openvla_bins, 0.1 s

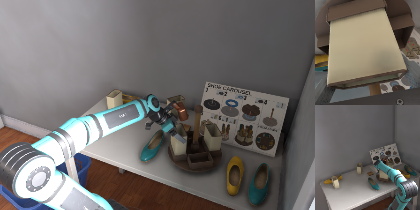R 107 132 1226, 66 57 49, -17 -52 84, 98. Camera 925, 0 -85 -53

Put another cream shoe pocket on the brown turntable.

127 129 129 128 128 128 198
